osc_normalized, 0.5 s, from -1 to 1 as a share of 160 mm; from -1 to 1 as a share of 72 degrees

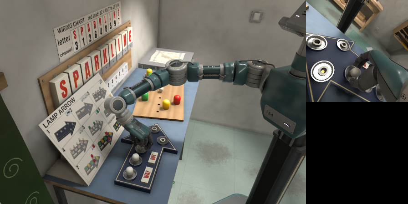R 561 -249 57, 1 2 -100, -77 63 0, 36, tips 15 21 124, 24 72 126, 6 72 126, -10 40 66, -22 39 60. Base. Camera 840 417 758, -37 -75 -55, -90 43 3

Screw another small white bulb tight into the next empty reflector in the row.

[-0.001, 0.002, -0.002, 0.004, 0.001, -0.244, 0.88, 0.002, 0.073, -0.005, -0.007, -0.077, -0.006, -0.003, -0.079, -0.006, 0.000, 0.000, 0.000, 0.000, 0.000, 0.000, 0.000, 0.000, 0.000]
